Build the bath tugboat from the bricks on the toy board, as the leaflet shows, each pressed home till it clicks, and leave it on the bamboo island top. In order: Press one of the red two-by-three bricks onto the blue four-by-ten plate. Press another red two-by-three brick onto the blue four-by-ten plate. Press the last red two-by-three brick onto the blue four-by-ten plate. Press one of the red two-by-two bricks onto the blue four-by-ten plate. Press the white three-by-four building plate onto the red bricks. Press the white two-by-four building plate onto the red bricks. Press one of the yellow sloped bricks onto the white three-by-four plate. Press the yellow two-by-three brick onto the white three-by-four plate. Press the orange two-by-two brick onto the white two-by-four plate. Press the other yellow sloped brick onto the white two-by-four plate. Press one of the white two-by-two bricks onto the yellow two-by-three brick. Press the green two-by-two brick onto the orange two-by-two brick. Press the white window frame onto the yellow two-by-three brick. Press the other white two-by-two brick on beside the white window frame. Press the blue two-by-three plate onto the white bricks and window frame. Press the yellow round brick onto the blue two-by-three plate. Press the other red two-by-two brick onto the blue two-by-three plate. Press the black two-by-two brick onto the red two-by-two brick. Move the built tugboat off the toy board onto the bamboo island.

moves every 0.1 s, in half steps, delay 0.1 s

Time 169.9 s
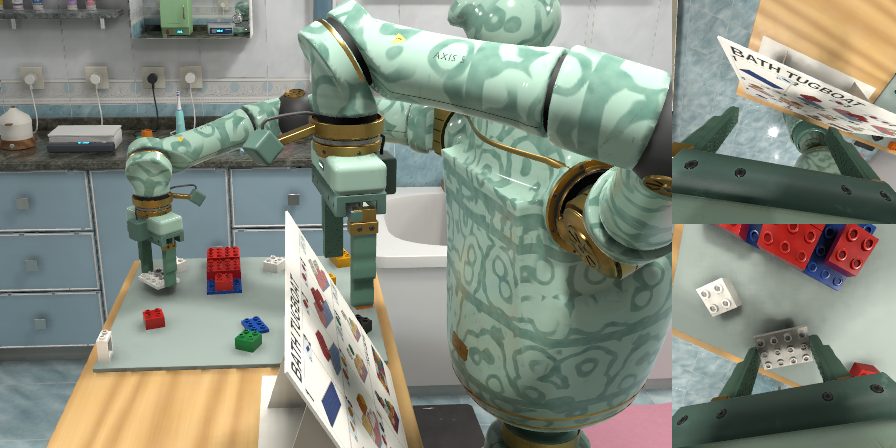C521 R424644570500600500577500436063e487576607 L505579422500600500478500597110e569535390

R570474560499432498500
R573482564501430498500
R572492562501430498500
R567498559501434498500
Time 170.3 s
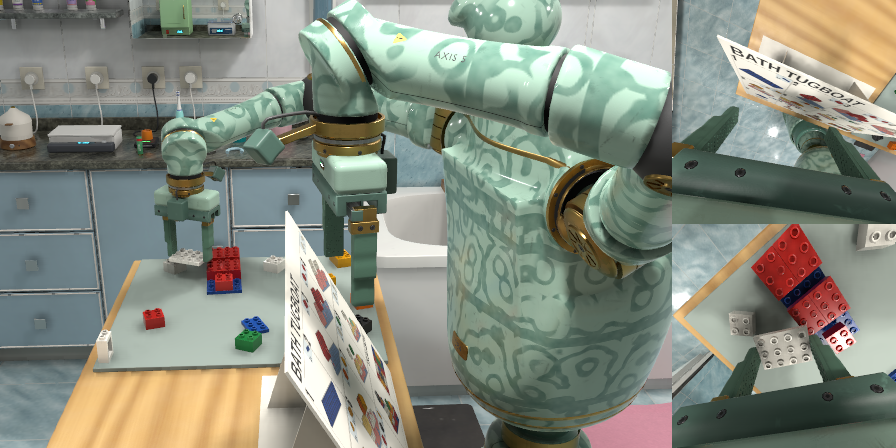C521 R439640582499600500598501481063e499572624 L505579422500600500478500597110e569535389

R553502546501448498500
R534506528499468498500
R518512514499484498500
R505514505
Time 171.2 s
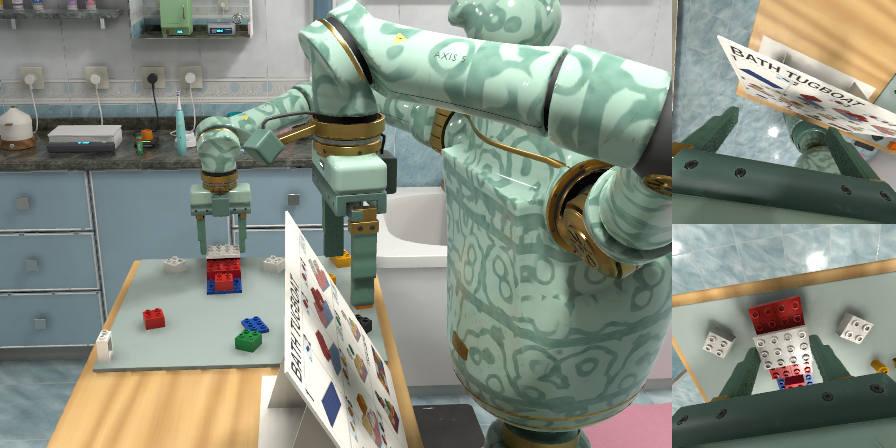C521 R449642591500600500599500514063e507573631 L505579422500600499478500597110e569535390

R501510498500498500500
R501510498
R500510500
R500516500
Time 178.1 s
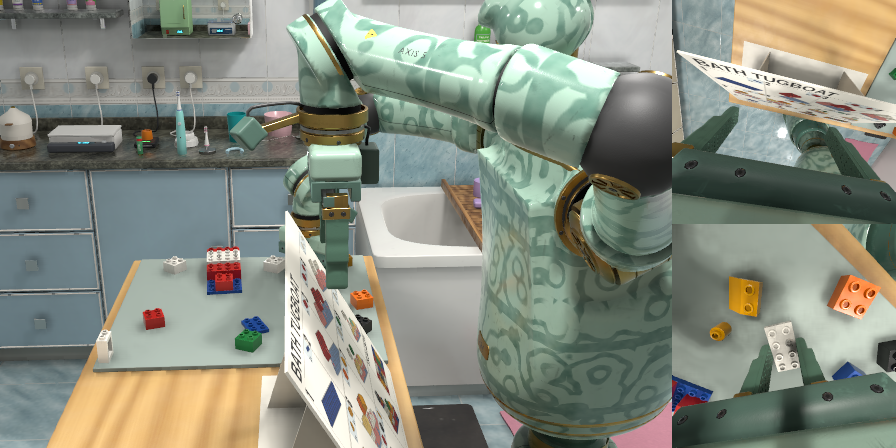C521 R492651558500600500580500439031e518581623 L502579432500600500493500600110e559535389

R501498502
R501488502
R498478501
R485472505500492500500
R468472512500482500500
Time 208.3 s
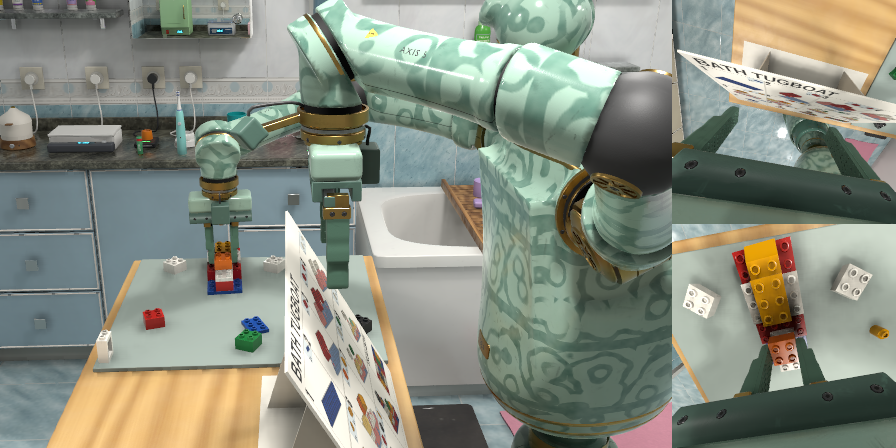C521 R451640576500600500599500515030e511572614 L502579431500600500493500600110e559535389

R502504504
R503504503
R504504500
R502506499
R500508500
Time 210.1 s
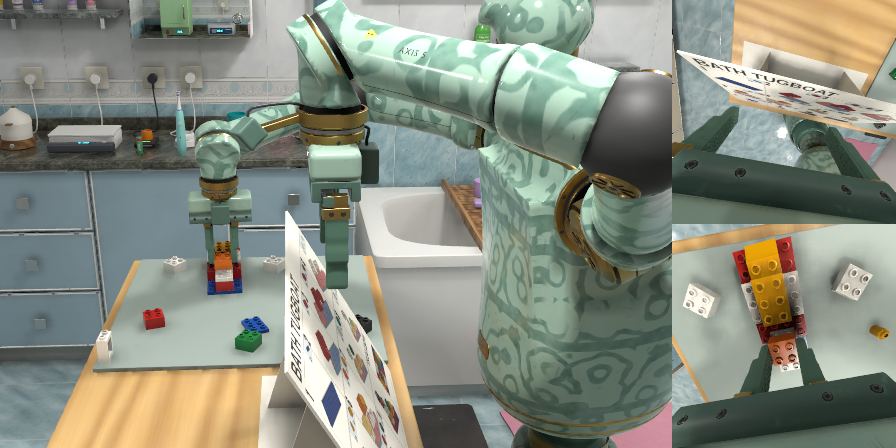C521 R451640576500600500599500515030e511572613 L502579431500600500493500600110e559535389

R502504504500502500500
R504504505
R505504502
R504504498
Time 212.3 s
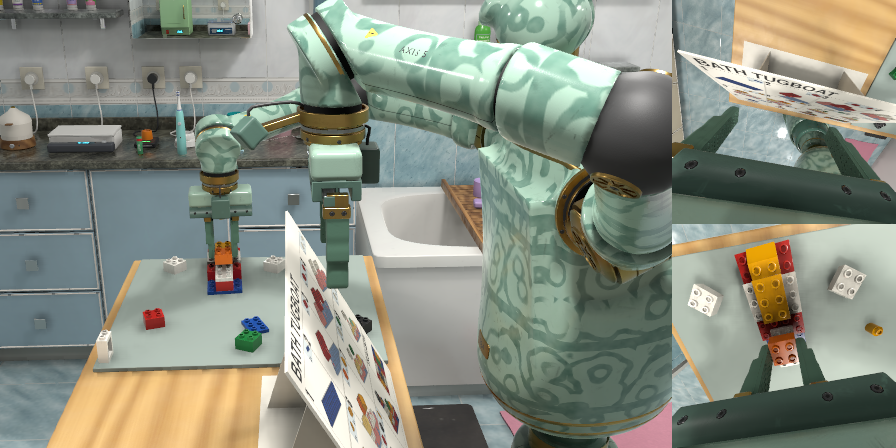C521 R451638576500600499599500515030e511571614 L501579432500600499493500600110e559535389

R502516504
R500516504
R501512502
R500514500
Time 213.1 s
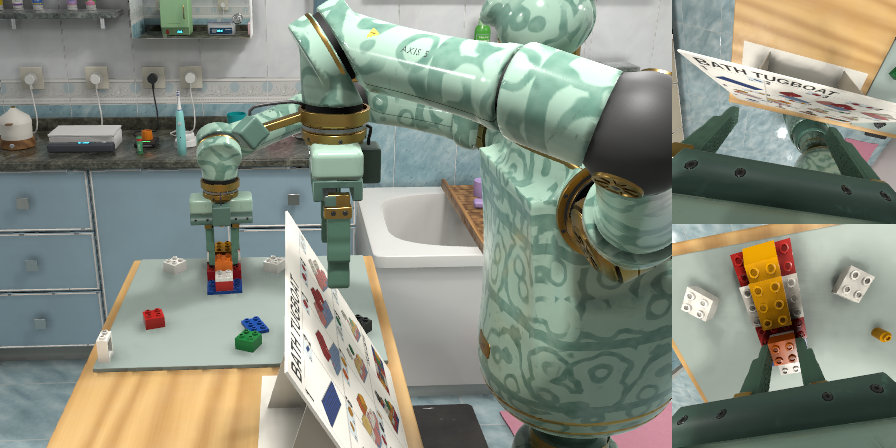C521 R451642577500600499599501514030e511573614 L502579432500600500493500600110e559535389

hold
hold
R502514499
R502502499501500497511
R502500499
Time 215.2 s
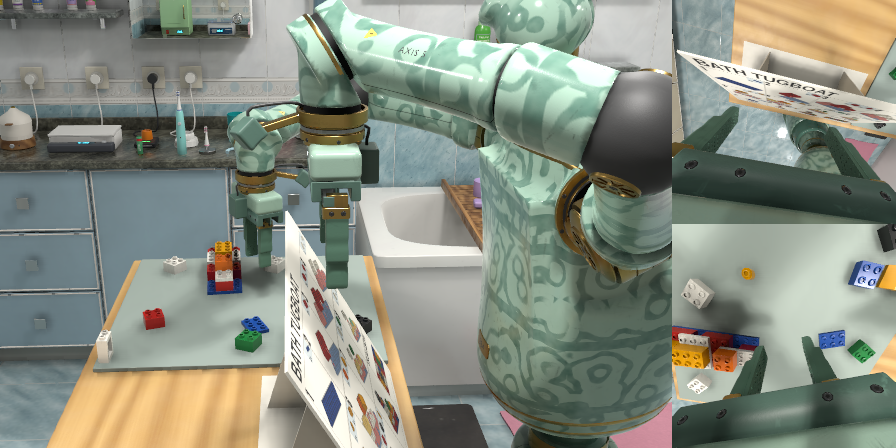C521 R471632554499600500538500407045e511572614 L501579432500600499493500600110e559535389

R540518456497572499500
R540516456498572501500
R542518457500574500500
R541518458499574498500
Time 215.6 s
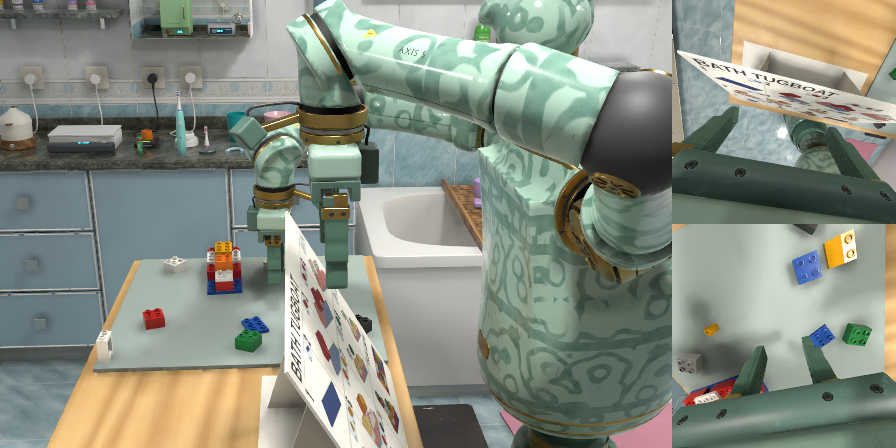C521 R480636545499600500485500401045e508577610 L502579432500600499493500600110e559535389

R540518456499572498500
R540518456500572500500
R541516458500572500500
R542516457499572498500
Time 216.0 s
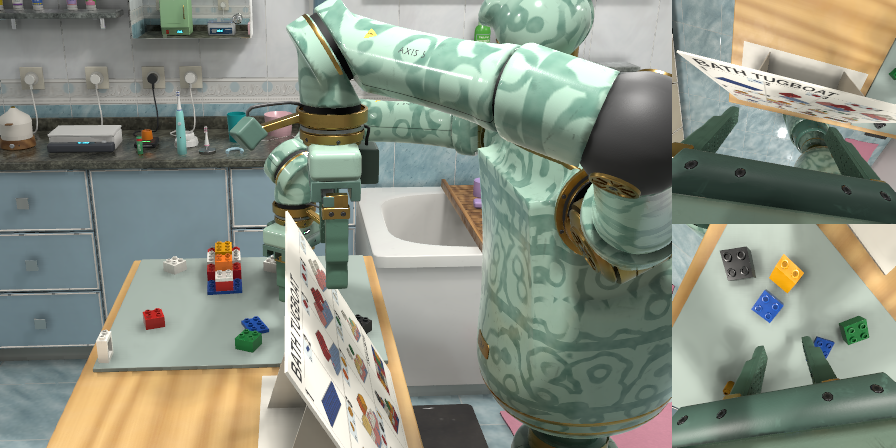C521 R488640536500600501436500423045e506584604 L501579432500600499493500600110e559535389

R542516455499574498500
R540512456500574500500
R539510459500570500500
R530506469500552500500
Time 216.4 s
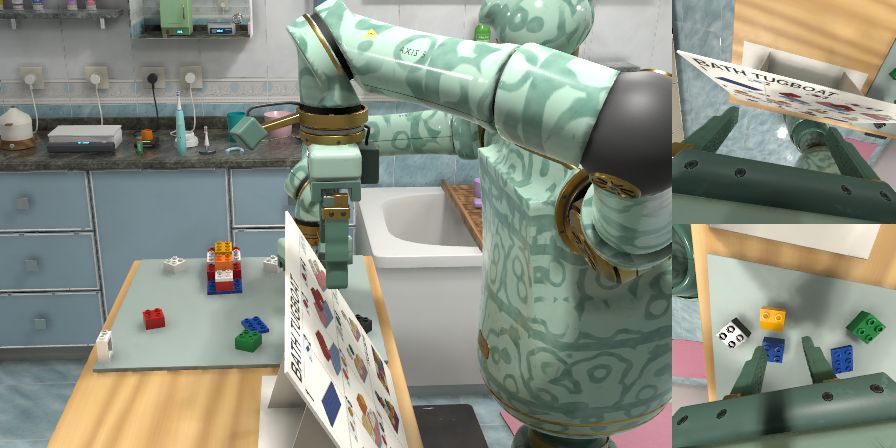C521 R497643526500600500405500468045e504592597 L501579431500600499493500600110e559535389

R520504480500534500500
R509502491500516500500
hold
hold
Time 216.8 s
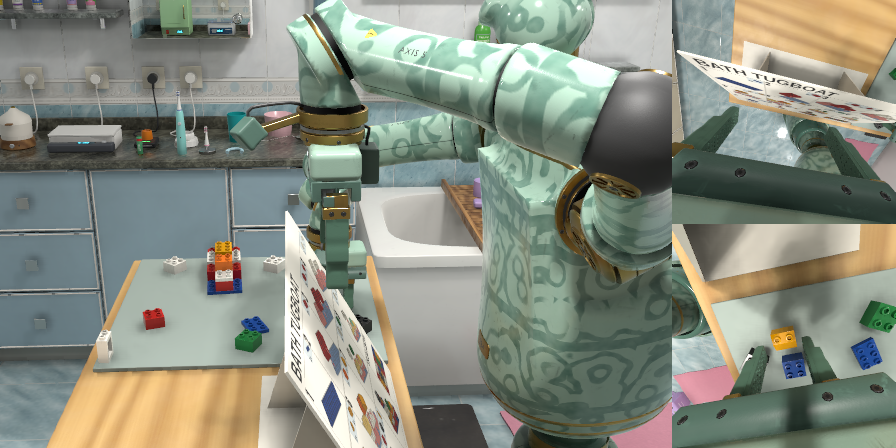C521 R500644523500600501401500489045e504594594 L501579432500600499493500600110e559535389

R499510498498500501500
R497522497
R497526499
R500522500
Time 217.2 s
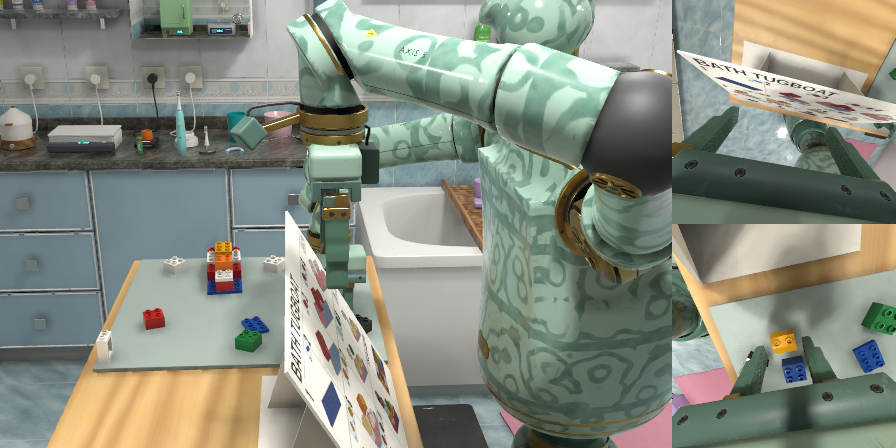C521 R500647522500600500401500489045e504596594 L502579431500600500493500600110e559535389

R502514499500500500500
R502508499500500500474
hold
hold
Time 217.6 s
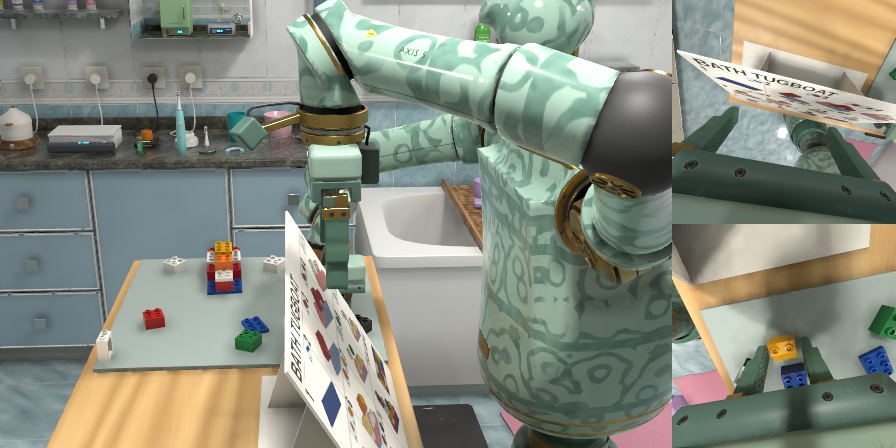C521 R500650522500600500401500489030e505598594 L502579431500600500493500600110e559535389

hold
R500494500
R500466500
R501436502
R496430506500490500500
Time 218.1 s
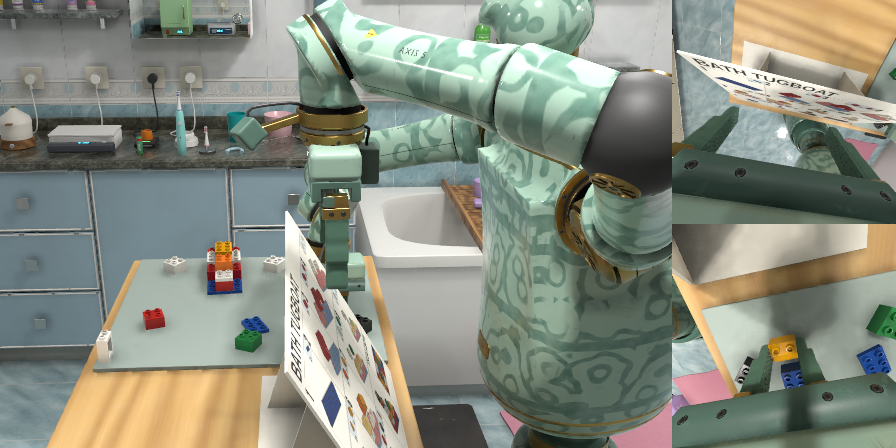C521 R500645522500600500401500489030e503594594 L501579432500600500493500600110e559535389

R488442512499476498500
R476454524502456499500
R466462532500438500500
R462468538500428500500
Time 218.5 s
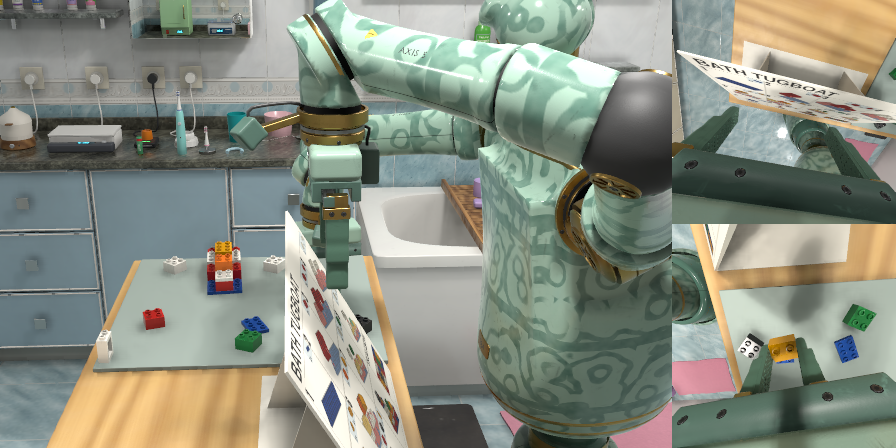C521 R496633526500600500406500465030e503584598 L501579431500600500493500600110e559535389

R462474538501428502500
R462480537501428502500
R462484537501428502500
R462490538501426502500
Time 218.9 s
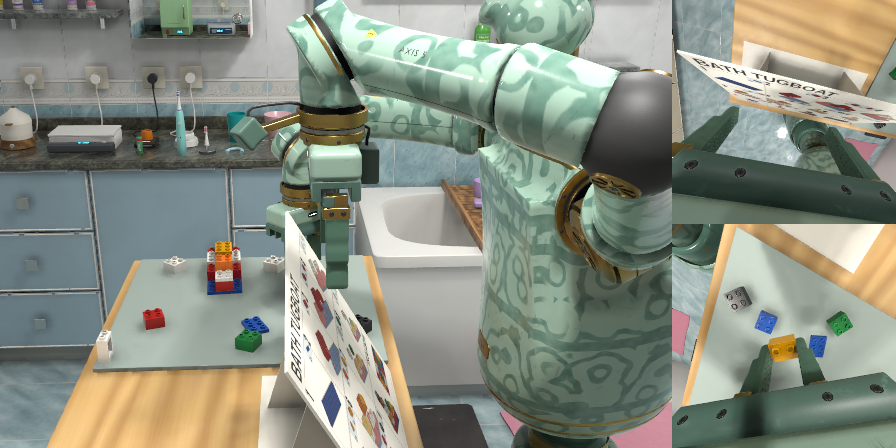C521 R488628534500600500437500422030e505576604 L502579431500600500493500600110e559535389

R462492538500428500500
R462494538500428500500
R462496537501426502500
R462500538501426502500
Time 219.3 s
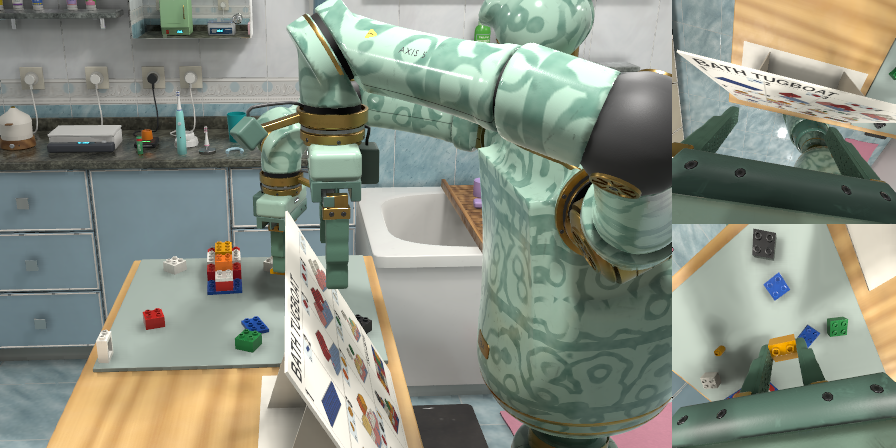C521 R480627542500600500486500401030e508571609 L501579432500600500493500600110e559535389

R464500538501428502500
R464502538500428500500
R464504538500428500500
R462504538501426502500
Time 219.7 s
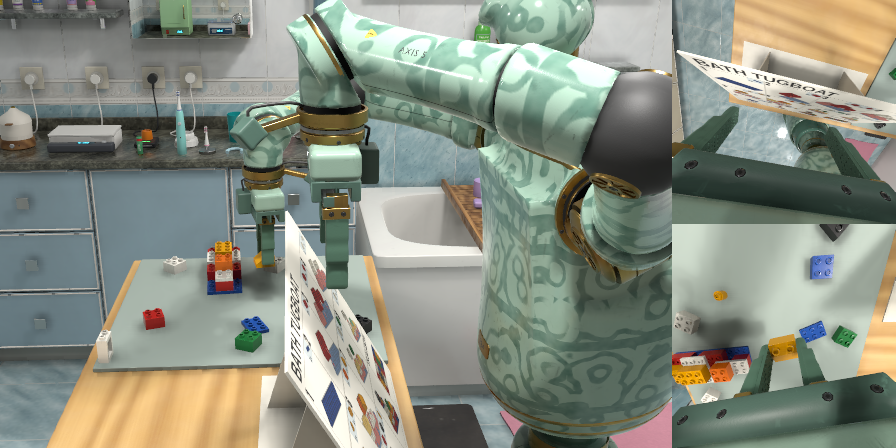C521 R472628550501600500539500408030e510568611 L502579432500600500493500600110e559535389

R462504537501426502500
R464506538500426500500
R464506538500428500500
R462508538501428502500
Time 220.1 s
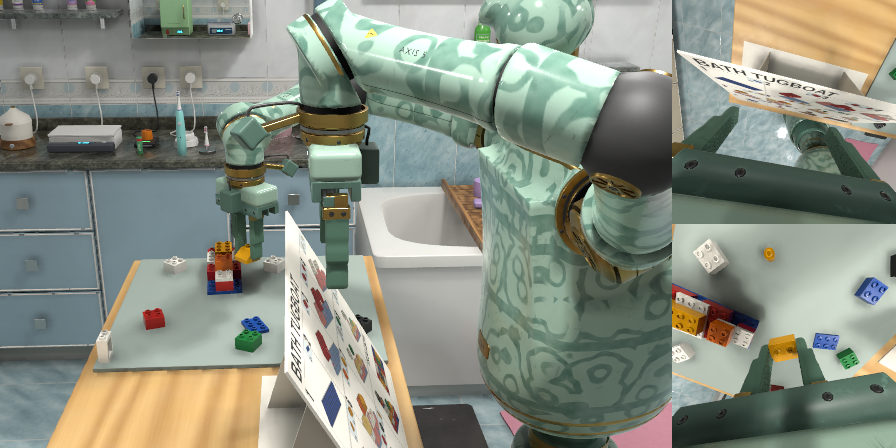C521 R463629558501600500581499442030e510567612 L501579431500600500493500600110e559535389

R462510538501426502500
R464510538503426501500
R467510534501430502500
R475510527500446500500
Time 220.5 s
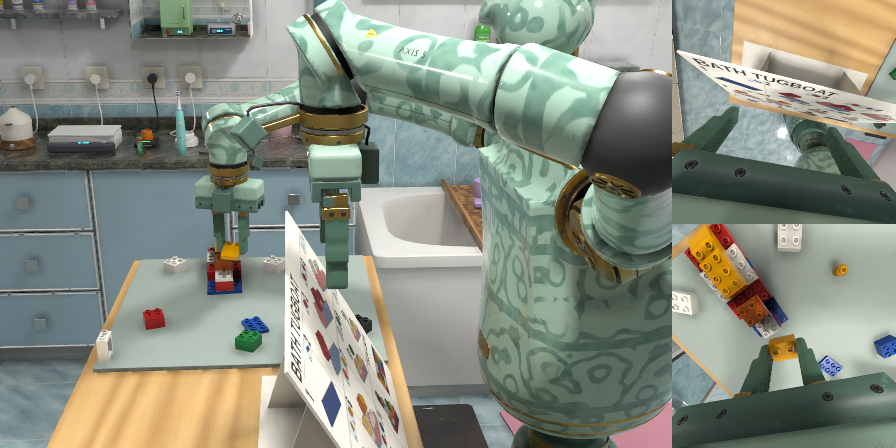C521 R455631566500600500600500492030e510567611 L501579432500600500493500600110e559535389

R483512516500466500500
R492514508
R499514503500496500500
hold
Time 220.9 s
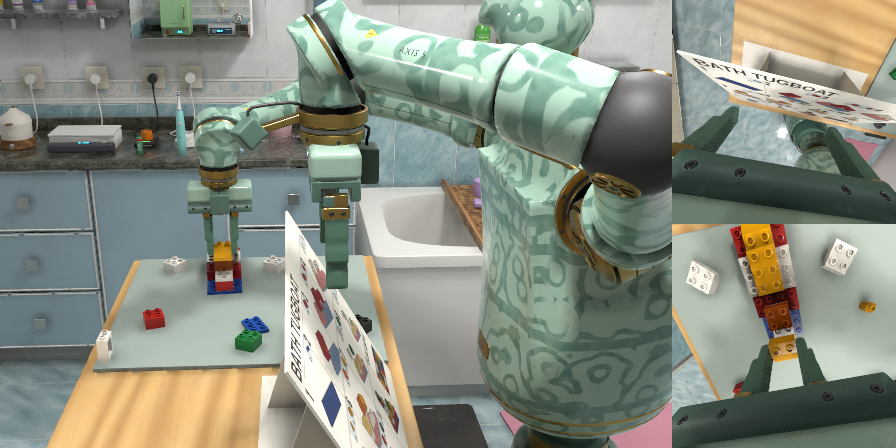C521 R452634569500600500599500514030e509568611 L501579431500600500493500600110e559535389

hold
hold
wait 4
R503502501
R503508501500498500500
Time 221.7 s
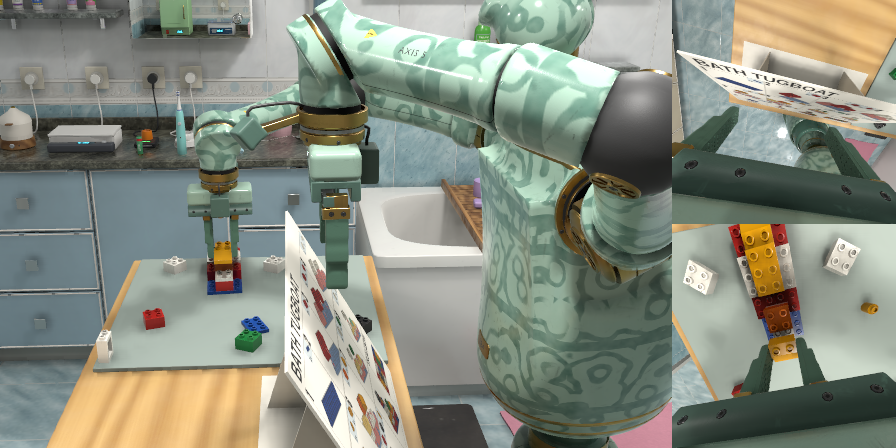C521 R452635569500600500599500514030e509568611 L501579431500600500493500600110e559535389

R501520502
R500528500
R501524502
R501514502
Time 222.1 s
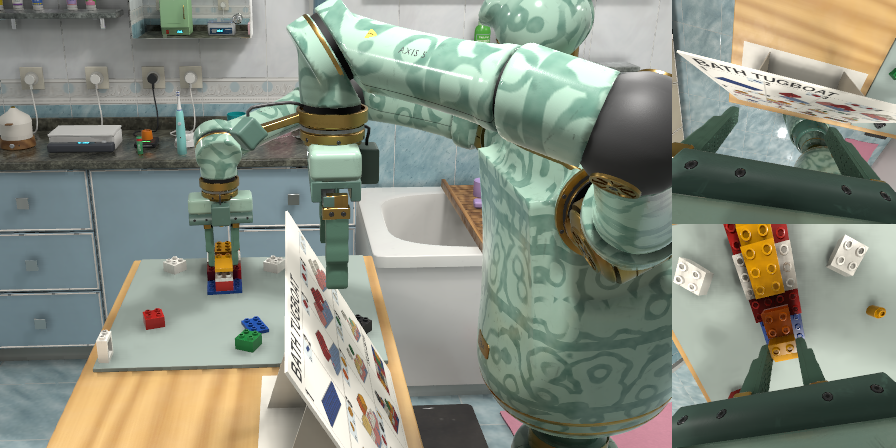C521 R452640569500600500599500515030e509571611 L501579432500600500493500600110e559535389

R501508502
R503508501
R502514499
R502520499
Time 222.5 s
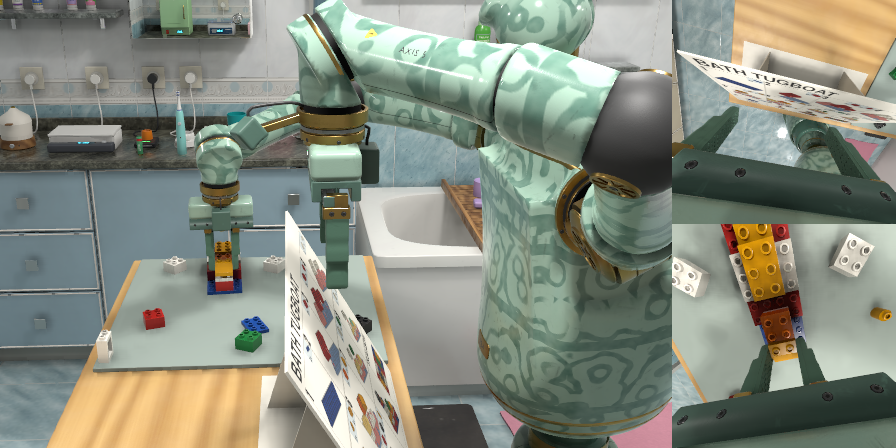C521 R452641569500600500599500515030e509572611 L502579431500600500493500600110e559535389

R503526501
R503530501
R503532501
hold
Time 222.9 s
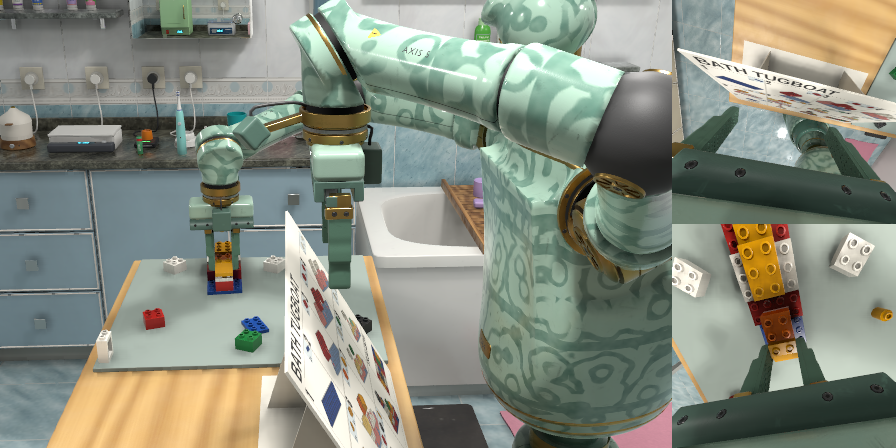C521 R452641569499600500599501515030e509572611 L502579431500600500493500600110e559535389

hold
R503516501
R503502501499502498510
R504500498499502498507
R504496498
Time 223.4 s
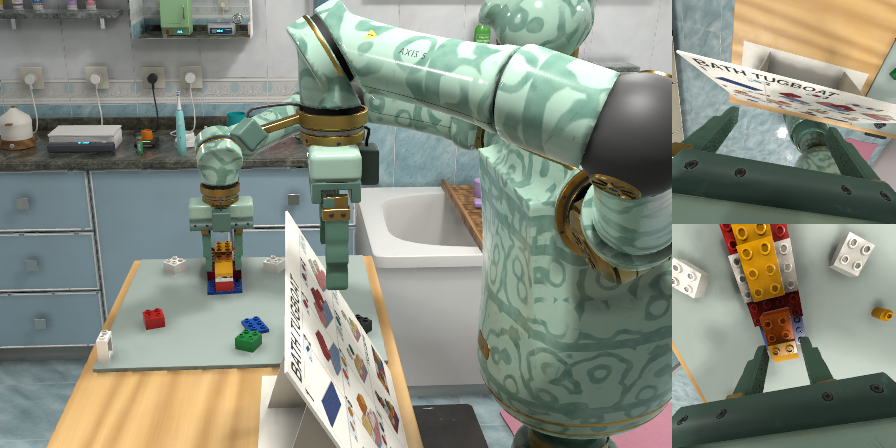C521 R452641569500600500599500514037e509572611 L501579432500600500493500600110e559535389

hold
hold
hold
R500498500500500500482
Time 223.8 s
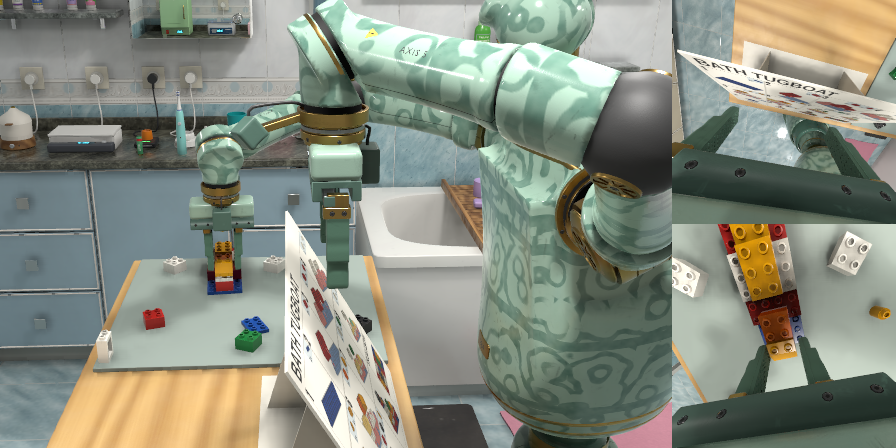C521 R452641569500600500599500514037e509572611 L501579432500600499493500600110e559535389

R500498500
hold
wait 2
R502510499
R502520499
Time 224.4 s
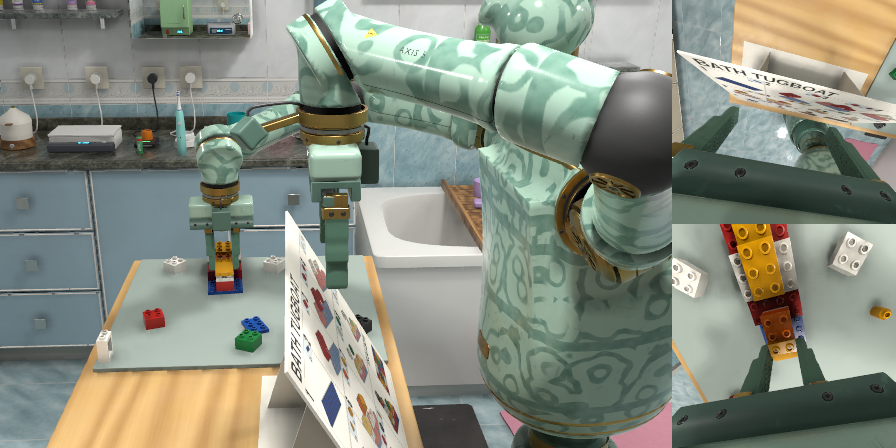C521 R452641569500600500599500514030e509572611 L501579432500600500493500600110e559535389

R501524502
R501524502
hold
R503524501
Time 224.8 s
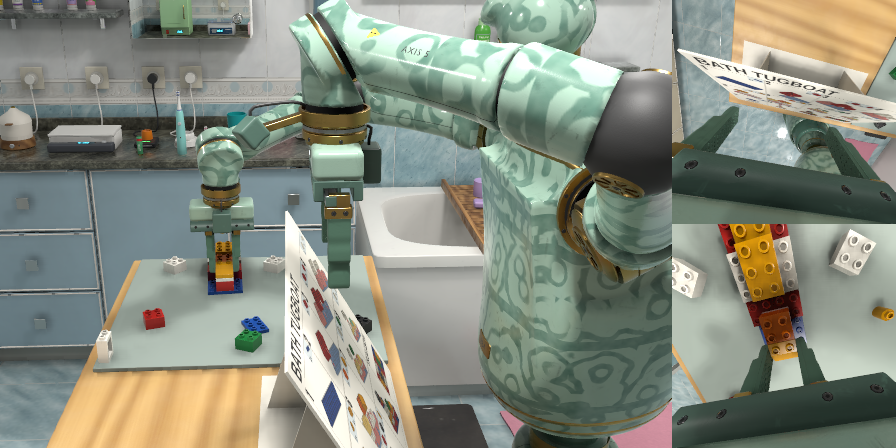C521 R452642569500600499599500514030e509572611 L502579431500600500493500600110e559535389

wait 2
R503512501
R503502501501500497511
R502500499
R502500499500500500500
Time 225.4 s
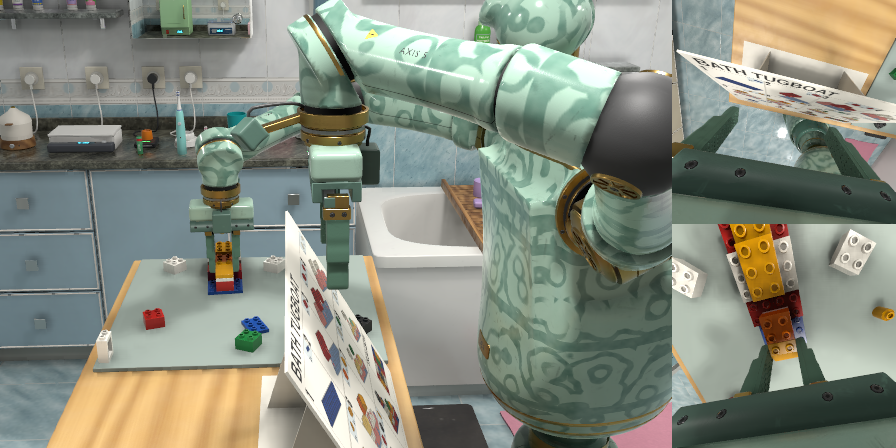C521 R452642569501600500599500514042e509572611 L501579431500600500493500600110e559535389

hold
R501492502
R500472500
R501452502500502500500
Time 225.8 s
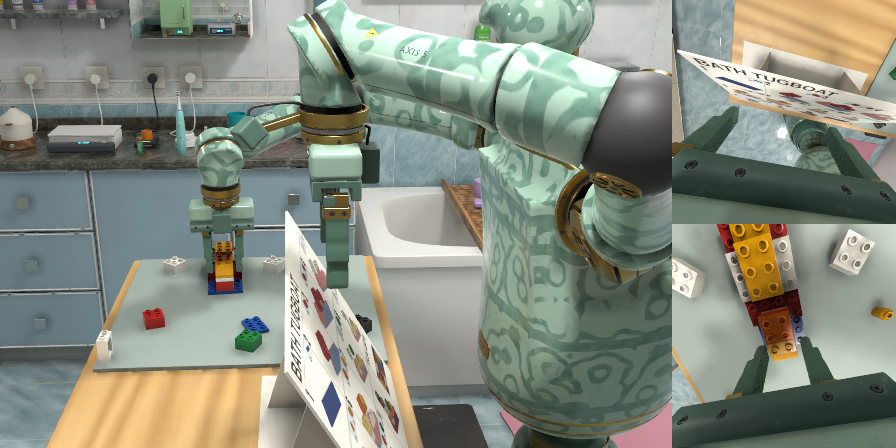C521 R452641569500600500599500514041e509571611 L502579432500600499493500600110e559535389

R512454512500508500500
R526470528500520500504
R543490553500536500500
R561508574500552500500
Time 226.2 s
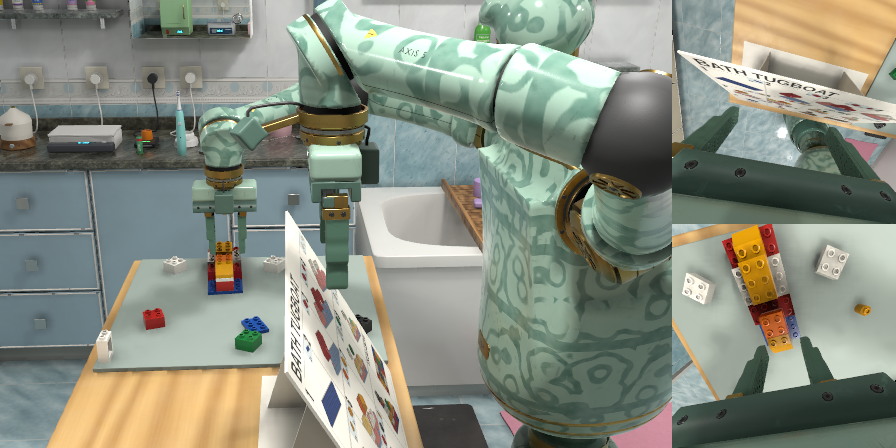C521 R456633573500600500600500503041e514568618 L502579431500600500493500600110e559535389

R569528583500558500500
R570542580502558499500
R553544562501544497500
R534538537499526498500
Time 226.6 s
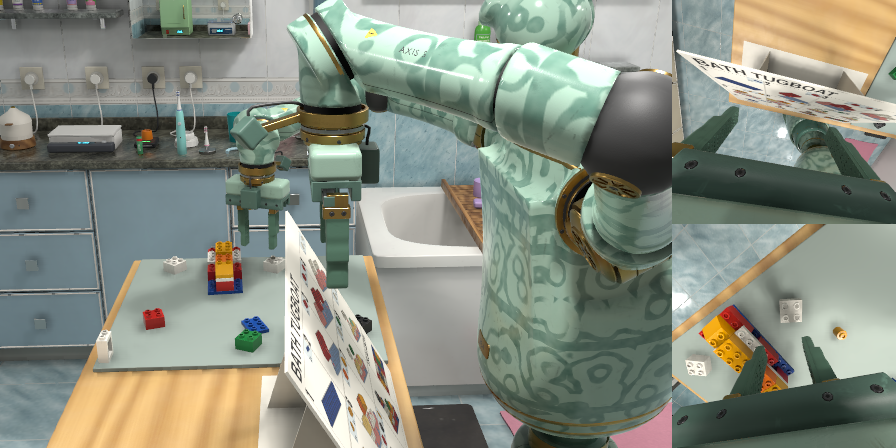C521 R470640590500600500593500463045e528572633 L502579432500600500493500600110e559535389

R517524519500512500500
hold
hold
hold
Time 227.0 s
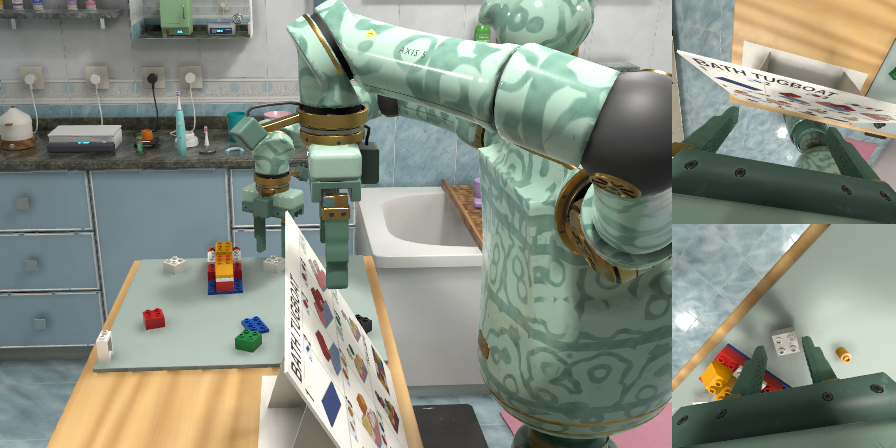C521 R473644593500600500589500455045e530574634 L502579432500600500493500600110e559535389

R503510497
R505522496
R505524498
R502518499
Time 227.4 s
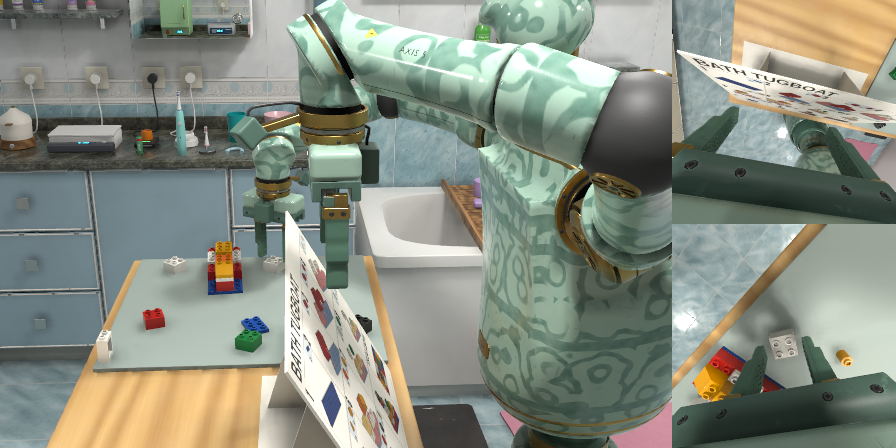C521 R473647593500600500590500455045e530575634 L501579432500600500493500600110e559535389

R502512499
R500508500500500500474
hold
hold
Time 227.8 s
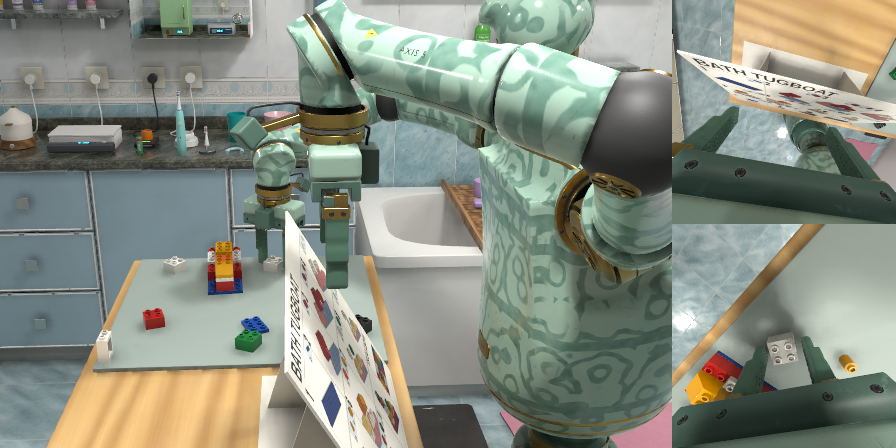C521 R473649593500600500590500456030e530576634 L501579432500600500493500600110e559535389

hold
R502496499
R502480499
R498462501500498500500
R487448501500492500500
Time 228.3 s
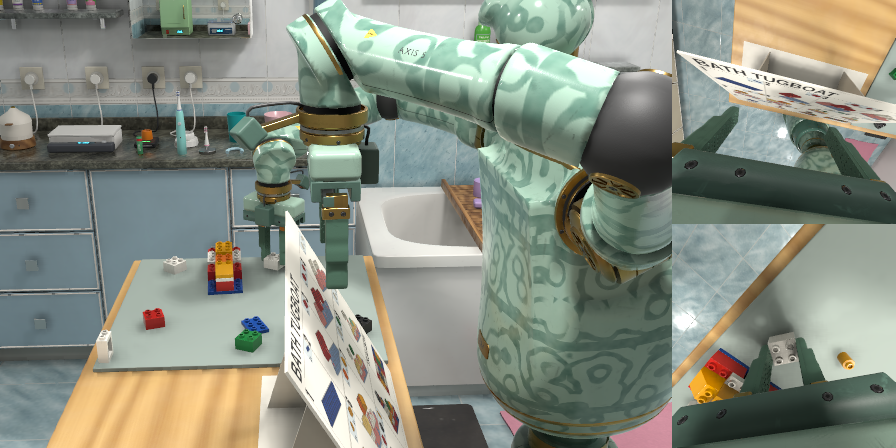C521 R473645593500600500590500456030e530574634 L501579432500600500493500600110e559535389

R473442499500480500500
R449444498501464497500
R426450500502448499500
R417466500500442500500
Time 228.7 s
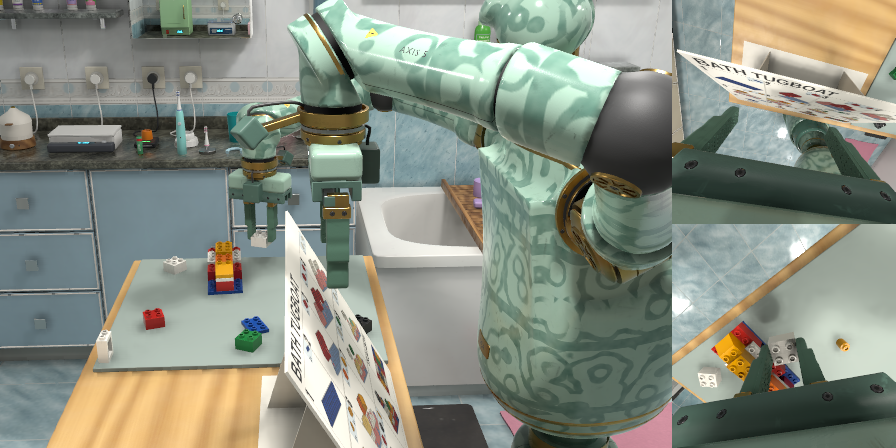C521 R463634593501600500598499480030e524569629 L502579432500600499493501600110e559535389

R419480499500442500500
R438496499501456502500
R461504500501472502500
R483512501501486502500
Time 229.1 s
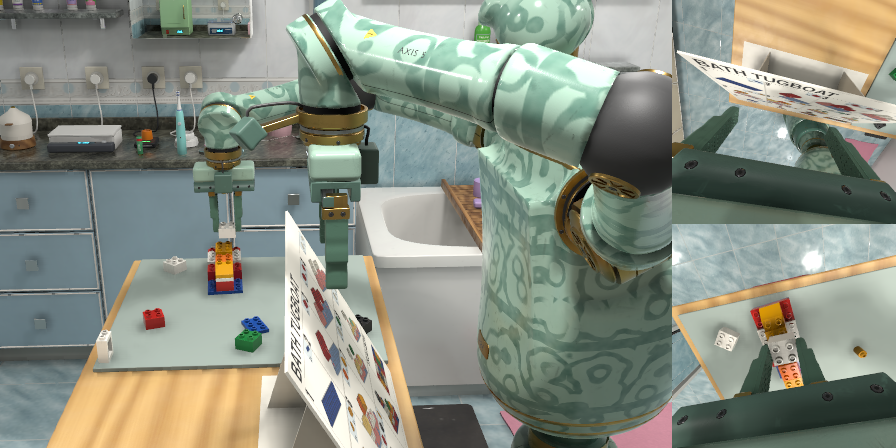C521 R449632592501600500599499513030e515568619 L501579431500600499493501600110e559535389

R496514502
R501510502
hold
hold
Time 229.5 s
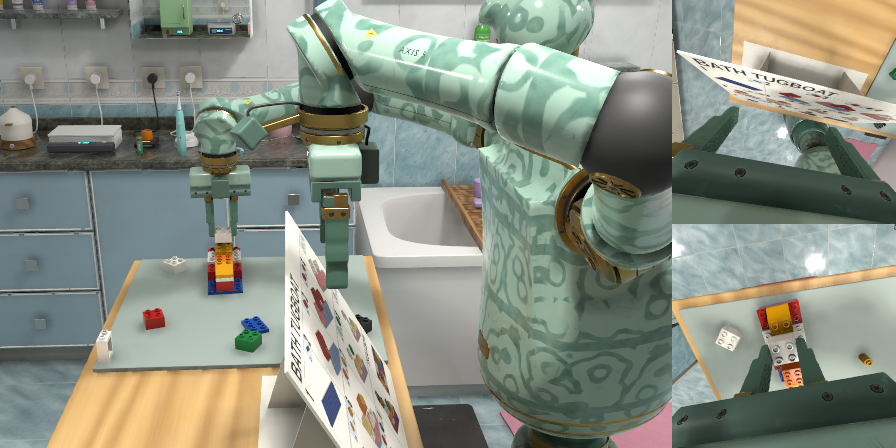C521 R449634593500600500599500515030e515569619 L501579432500600499493500600110e559535389

hold
R501504497
R503508497
R501510497
R500510500
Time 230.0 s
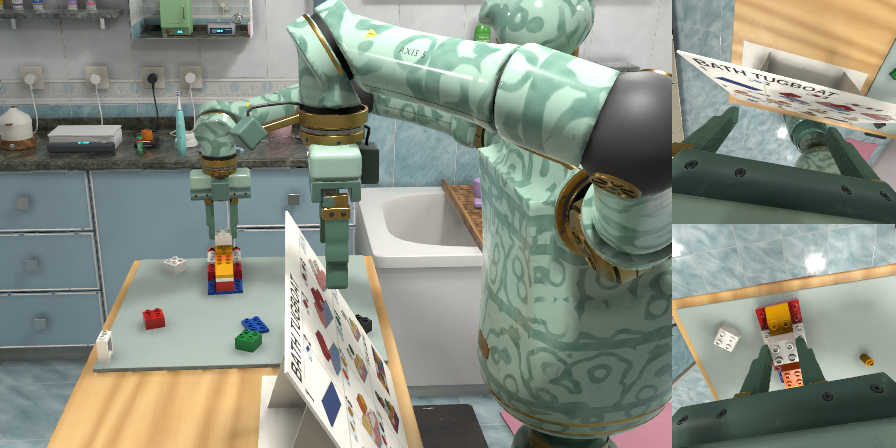C521 R449635592500600500599500515030e515570619 L501579432500600500493500600110e559535389

R502514499
R502520499
R502524499
R502524499
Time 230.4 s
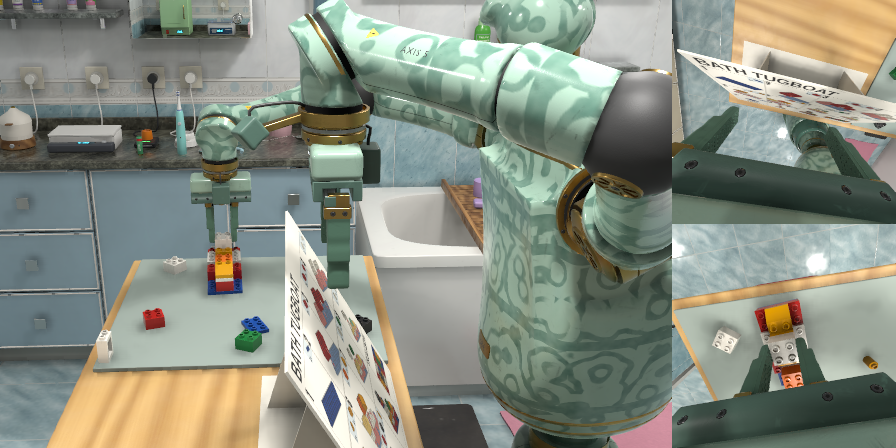C521 R449637592500600500599500515030e515571619 L502579431500600500493500600110e559535389

hold
hold
hold
R503512501
R503502501499500498511
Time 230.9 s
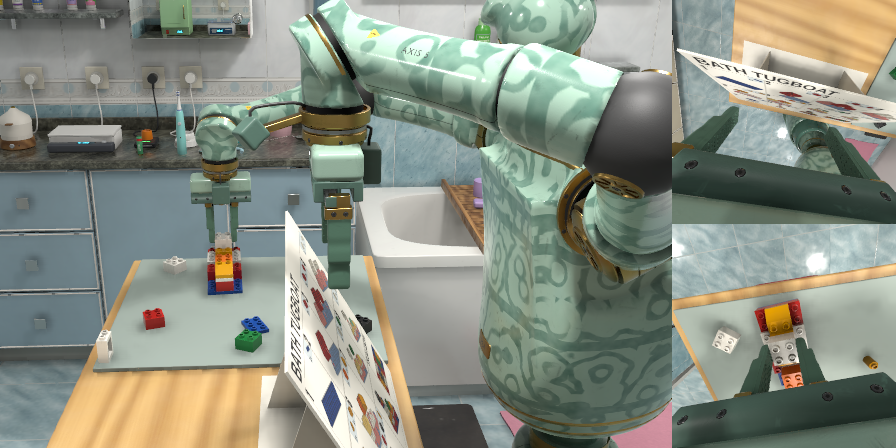C521 R449637592500600500599500514030e515571619 L502579431500600500493500600110e559535389

R502500499
hold
hold
R502494499
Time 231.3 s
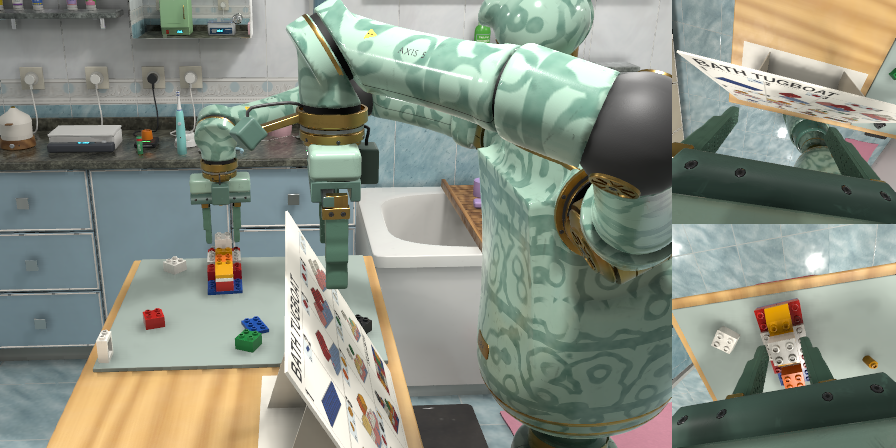C521 R449637592500600500599500515041e515571619 L502579431500600500493500600110e559535389

R500474500
R501454497
R504454485500502500500
R511470467500506500504
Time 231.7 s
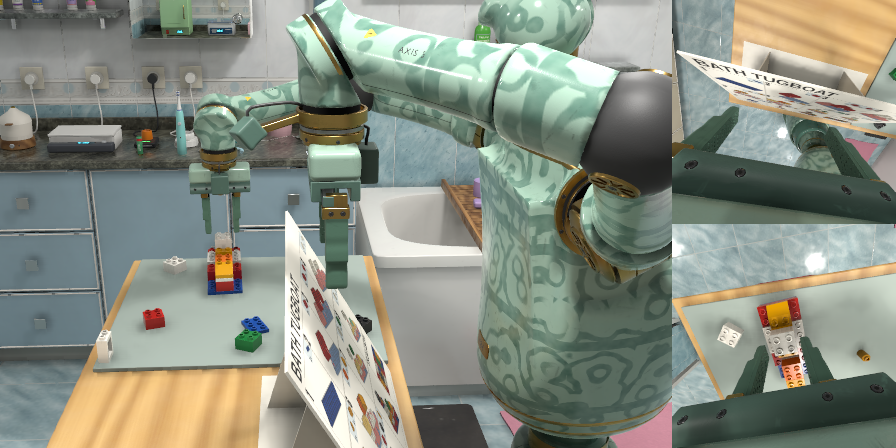C521 R449630591500600500599500514041e515567619 L502579432500600499493500600110e559535389

R517486435500514500500
R523500409500518500500
R527510397500520500500
R529516393500522500500
